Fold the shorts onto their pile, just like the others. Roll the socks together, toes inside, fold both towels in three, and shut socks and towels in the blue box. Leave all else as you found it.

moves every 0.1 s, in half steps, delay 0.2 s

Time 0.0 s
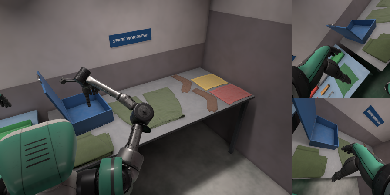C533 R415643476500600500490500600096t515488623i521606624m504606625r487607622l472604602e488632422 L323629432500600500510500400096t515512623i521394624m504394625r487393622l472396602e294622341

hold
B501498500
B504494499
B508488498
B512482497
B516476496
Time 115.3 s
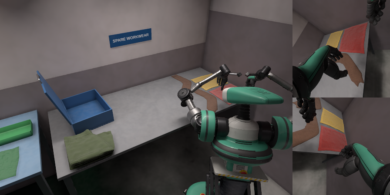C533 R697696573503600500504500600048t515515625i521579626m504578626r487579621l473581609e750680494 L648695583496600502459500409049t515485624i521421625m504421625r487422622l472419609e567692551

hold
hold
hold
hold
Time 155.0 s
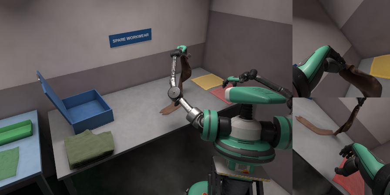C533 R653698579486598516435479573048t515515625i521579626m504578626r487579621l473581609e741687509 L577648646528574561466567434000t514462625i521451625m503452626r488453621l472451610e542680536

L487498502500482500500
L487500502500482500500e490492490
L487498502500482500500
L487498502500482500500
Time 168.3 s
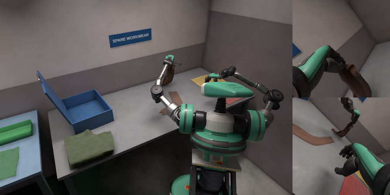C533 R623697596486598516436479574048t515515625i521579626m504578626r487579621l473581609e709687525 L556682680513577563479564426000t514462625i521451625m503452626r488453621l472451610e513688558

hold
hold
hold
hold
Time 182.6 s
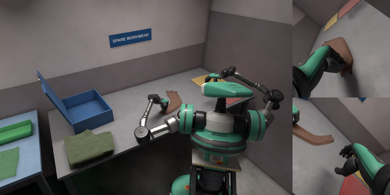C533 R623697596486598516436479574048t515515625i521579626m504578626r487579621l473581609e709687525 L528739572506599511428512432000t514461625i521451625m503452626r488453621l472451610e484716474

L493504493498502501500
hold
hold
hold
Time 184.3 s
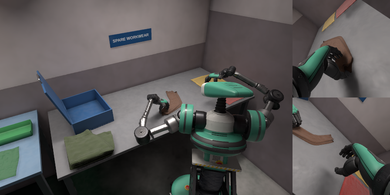C533 R623697596486598516436479574048t515515625i521579626m504578626r487579621l473581609e709687525 L527740571504599509425509434060t515491624i521416626m504415625r487415622l473413610e484716475

hold
L501498502
L501498502498500501500
L501496502
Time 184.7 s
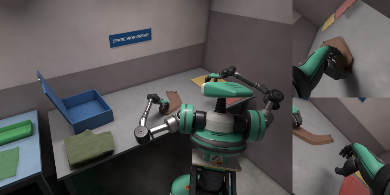C533 R623697596486598516436479574048t515515625i521579626m504578626r487579621l473581609e709687525 L527740572504599509425509435060t515491624i521416626m504415625r487415622l473413609e483715476

hold
hold
L500500500
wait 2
L500506503498502501500
L498510504
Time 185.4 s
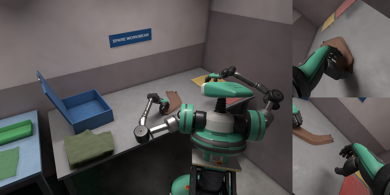C533 R623697596486598516436479574048t515515625i521579626m504578626r487579621l473581609e709687525 L527739572504600508425508435060t515491624i521416626m504415625r487415622l473413609e483715477

L498514504498502501500
L498512504498502501500
L500508503
hold
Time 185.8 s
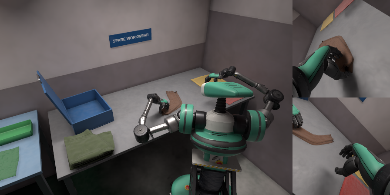C533 R623697596486598516436479574048t515515625i521579626m504578626r487579621l473581609e709687525 L527742573503600507424507436060t515491624i521416626m504415625r487415622l473413609e483714478

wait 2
L500500500
L500502500
L500504500
L500504500
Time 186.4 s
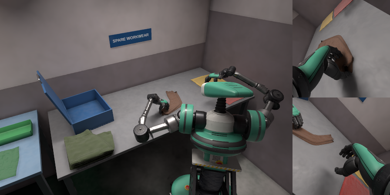C533 R623697596486598516436479574048t515515625i521579626m504578626r487579621l473581609e709687525 L527743573503600507423507436060t515491624i521416626m504415625r487415622l473413609e482714478

L500504500
L500504500
L500504500
L500504500
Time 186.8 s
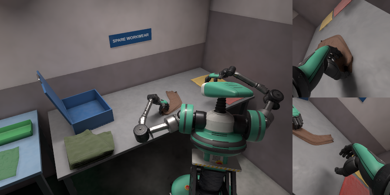C533 R623697596486598516436479574048t515515625i521579626m504578626r487579621l473581609e709687525 L527744573503600507423507436060t515491624i521416626m504415625r487415622l473413609e483714478

L500506500
L500504500498500501500
hold
hold
hold
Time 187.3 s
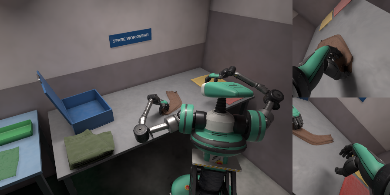C533 R623697596486598516436479574048t515515625i521579626m504578626r487579621l473581609e709687525 L527744573502600506423506436060t515491624i521416626m504415625r487415622l473413609e482713478

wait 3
L500504500t500495500i500504500m500505500r500505500l500507501
hold
Li500505500m500505500r500505500
Lt500495500i500505500m500505500r500505500l500504500
Lt500495500i500505500m500505500r500505500
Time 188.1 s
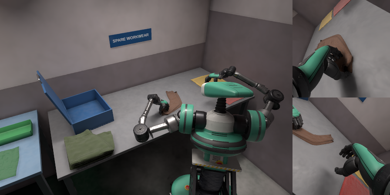C533 R623697596486598516436479574048t515515625i521579626m504578626r487579621l473581609e709687525 L527744573502600506424506436056t515490624i521419626m504419625r487420622l473419610e482713478

Lt500495500i500505500m500505500r500505500l500503500
Lt500495500i500506500m500505500r500505500l500503500
Lt500495500i500506500m500505500r500506500l500503500
Lt500495500i500506500m500505500r500505500l500503500
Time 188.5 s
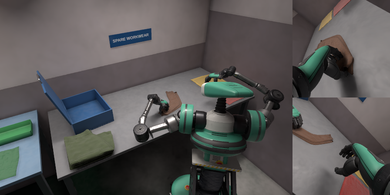C533 R623697596486598516436479574048t515515625i521579626m504578626r487579621l473581609e709687525 L527744573502600506424506436047t515487624i521425626m504425625r487426622l473423610e482713478

Lt500495500i500506500m500505500r500506500l500503500
Lt500494500i500507500m500505500r500506500l500504500
Lt500494500i500507500m500505500r500506500l500504500
Lt500494500i500507500m500505500r500506500l500504500
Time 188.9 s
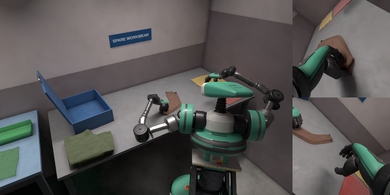C533 R623697596486598516436479574048t515515625i521579626m504578626r487579621l473581609e709687525 L527744573502600507424506436038t515483624i521430626m504430625r487433622l473427610e482714478

Lt500494500i500508499m500505500r500506500l500505500
Lt500494500i500508499m500505500r500506500l500505500
Lt500494500i500508499m500505500r500506500l500506500
Lt500494500m500505500r500506500l500506500
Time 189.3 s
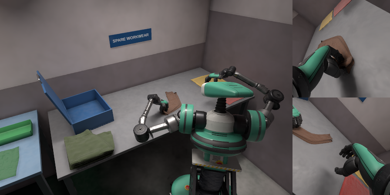C533 R623697596486598516436479574048t515515625i521579626m504578626r487579621l473581609e709687525 L527744573503600507424506436025t515476625i521437626m504436625r487440622l472432610e482714478

Lt500494500i500506500m500505500r500506500l500506500
Lt500494500i500506500m500505500r500506500l500506500
Lt500494500i500506500m500505500r500506499l500506500
Lt500493500i500507499m500505500l500506500
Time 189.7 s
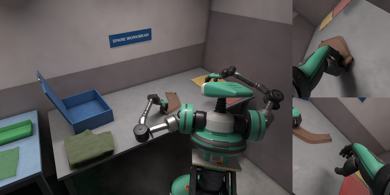C533 R623697596486598516436479574048t515515625i521579626m504578626r487579621l473581609e709687525 L527744573503600507424507436012t515469625i521443626m504442625r487448622l472440610e482714478

Lt501493500i499503499m500506500l500506500
Lt501491499m500506499l500506499
Lt501495499m500507499
L497504500t501487496i500507498m500503498
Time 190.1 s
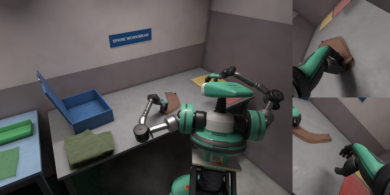C533 R623697596486598516436479574048t515515625i521579626m504578626r487579621l473581609e709687525 L527743573503600507424507436005t514466626i521446626m504447626r487452621l472448610e482714478

Lt503475491i499514495m501506496
L497506500t505464484i498519492m501509495
Lt505462482i498521491m501511495
hold
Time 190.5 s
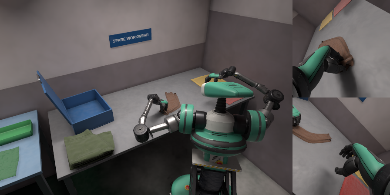C533 R623697596486598516436479574048t515515625i521579626m504578626r487579621l473581609e709687525 L527743573503600507423506436003t514464625i521447626m504447626r487453621l472451609e482714478

L500504497t504463482i495519491m500511494
Lt505462482i497520491m500512494
hold
hold
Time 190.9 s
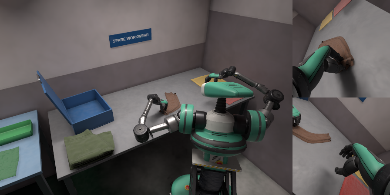C533 R623697596486598516436479574048t515515625i521579626m504578626r487579621l473581609e709687525 L527743573503600507424506436002t514464625i522447626m504447626r487453621l472451609e482714478

hold
L500506500
hold
hold
L499504498
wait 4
L500506500
hold
hold
L499504498
hold
hold
hold
L500506500
hold
hold
L501496502498500501500
L504490502498500504500
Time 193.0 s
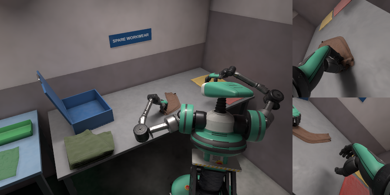C533 R623697596486598516436479574048t515515625i521579626m504578626r487579621l473581609e709687525 L527743573503600507424506436002t515464626i523448626m504447626r487453621l472451609e482713478

L505484504496500505500i496521491
L508478504495500506500
L509478506493500507500
L510482507493500510500
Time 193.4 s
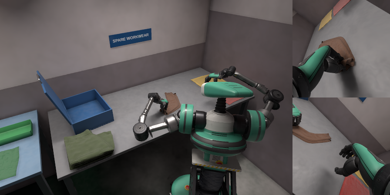C533 R623697596486598516436479574048t515515625i521579626m504578626r487579621l473581609e709687525 L528740574499600504423501436001t514464626i522448626m504447626r487453621l472451609e481712482

L510486507493500510500
L510488507493500510500
L510490507491500509500
L510492507491500509500
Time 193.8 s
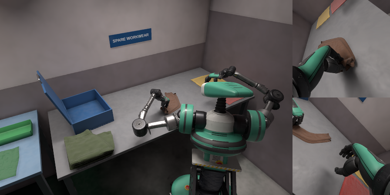C533 R623697596486598516436479574048t515515625i521579626m504578626r487579621l473581609e709687525 L529738575493600499424494436001t514464626i522448626m504448626r487453621l472451609e480709489

L509494509494500509500
L509494509494500509500
L510494507493500510500
L512496506491500509500
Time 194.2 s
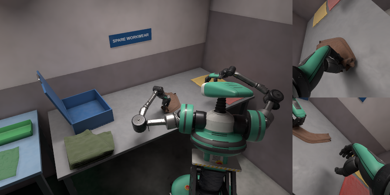C533 R623697596486598516436479574048t515515625i521579626m504578626r487579621l473581609e709687525 L531736577486599494424486436001t514464626i522449626m504448626r487453621l472451609e479706495

L510498507491500509500
L510500510494500509500
L511502509493500510500
L510502507493500510500
